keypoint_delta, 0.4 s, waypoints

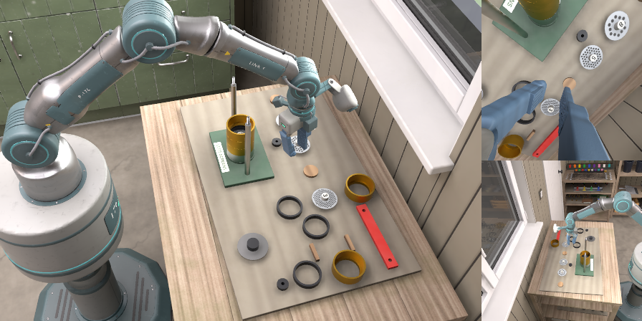R 165 1030 923, 8 100 5, 80 -9 59, 28. Base. Camera 1182, 0 77 64, 100 0 0

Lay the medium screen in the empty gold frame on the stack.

R581587414511501504497497518
